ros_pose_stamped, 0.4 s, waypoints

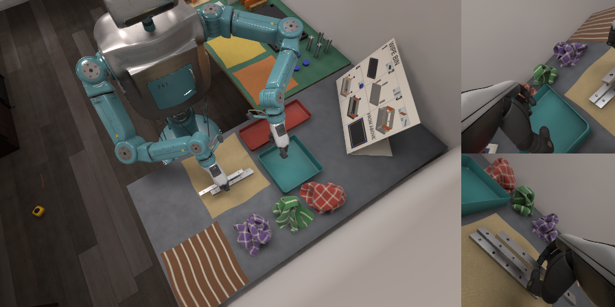R 580 -29 814, 0 0 -100, 100 0 0, 4, tips 18 32 107, 18 58 108, 7 45 62. L 594 223 883, -1 0 -100, -100 8 1, 32, tips 15 -15 109, 15 -79 109, 6 -44 74. Base. Camera 912 -132 1781, -40 19 -90, 51 86 -5
right_pose: {position: {x: 0.5800, y: -0.0288, z: 0.8141}, orientation: {x: 0.706, y: 0.708, z: 0.000, w: 0.002}}
right_gripper: {position: 0.0043}
right_thumb: {thumb_x: 0.0177, thumb_y: 0.0324, thumb_z: 0.1065}
right_index: {index_x: 0.0184, index_y: 0.0582, index_z: 0.1080}
right_middle: {middle_x: 0.0067, middle_y: 0.0452, middle_z: 0.0622}
left_pose: {position: {x: 0.5942, y: 0.2229, z: 0.8826}, orientation: {x: 0.680, y: -0.734, z: -0.001, w: 0.002}}
left_gripper: {position: 0.0317}
left_thumb: {thumb_x: 0.0154, thumb_y: -0.0148, thumb_z: 0.1086}
left_index: {index_x: 0.0155, index_y: -0.0790, index_z: 0.1094}
left_middle: {middle_x: 0.0063, middle_y: -0.0439, middle_z: 0.0738}
base: {forward: 0.0000, left: 0.0000, turn_left: 0.000}

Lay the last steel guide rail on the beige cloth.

right_pose: {position: {x: 0.5725, y: 0.0100, z: 0.7993}, orientation: {x: 0.705, y: 0.709, z: 0.001, w: 0.002}}
right_gripper: {position: 0.0000}
right_thumb: {thumb_x: 0.0171, thumb_y: 0.0345, thumb_z: 0.1045}
right_index: {index_x: 0.0197, index_y: 0.0513, index_z: 0.1040}
right_middle: {middle_x: 0.0067, middle_y: 0.0452, middle_z: 0.0621}
left_pose: {position: {x: 0.5941, y: 0.2230, z: 0.8828}, orientation: {x: 0.680, y: -0.734, z: -0.001, w: 0.002}}
left_thumb: {thumb_x: 0.0153, thumb_y: -0.0147, thumb_z: 0.1086}
left_index: {index_x: 0.0153, index_y: -0.0789, index_z: 0.1094}
left_middle: {middle_x: 0.0063, middle_y: -0.0439, middle_z: 0.0739}
